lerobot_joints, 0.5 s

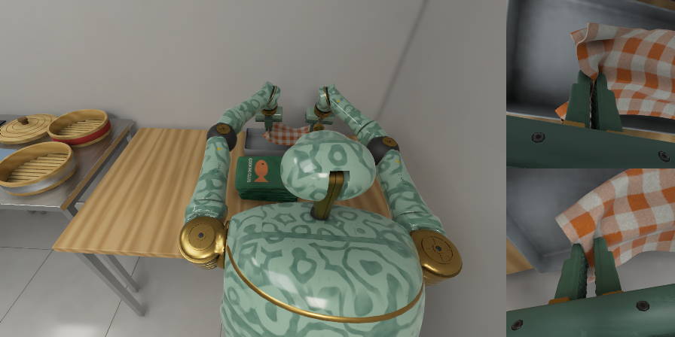R joints 118 4 -85 36 -128 98 2, 776 -96 116, 34 5 -94, -1 100 5, 9. L joints 124 7 -102 41 -109 90 8, 774 105 117, 35 -4 -93, -1 -100 4, 4. Torso joints 136. Base. Camera -132 120 700, 73 4 -68, 7 -100 1
{"right_j1.pos": 118.2, "right_j2.pos": 4.0, "right_j3.pos": -84.6, "right_j4.pos": 36.0, "right_j5.pos": -127.7, "right_j6.pos": 98.2, "right_j7.pos": 2.0, "right_grip.pos": 9, "left_j1.pos": 124.1, "left_j2.pos": 6.6, "left_j3.pos": -102.1, "left_j4.pos": 41.3, "left_j5.pos": -109.1, "left_j6.pos": 89.9, "left_j7.pos": 8.1, "left_grip.pos": 4, "t1.pos": 136.2, "forward.pos": 0.0, "left.pos": 0.0, "turn_left.pos": 0.0}

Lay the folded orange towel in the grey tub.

{"right_j1.pos": 113.2, "right_j2.pos": 4.3, "right_j3.pos": -84.3, "right_j4.pos": 36.5, "right_j5.pos": -128.3, "right_j6.pos": 92.4, "right_j7.pos": 4.8, "right_grip.pos": 4, "left_j1.pos": 119.2, "left_j2.pos": 6.9, "left_j3.pos": -102.1, "left_j4.pos": 42.0, "left_j5.pos": -110.1, "left_j6.pos": 84.6, "left_j7.pos": 11.3, "left_grip.pos": 0, "t1.pos": 136.2, "forward.pos": 0.0, "left.pos": -0.1, "turn_left.pos": 0.0}
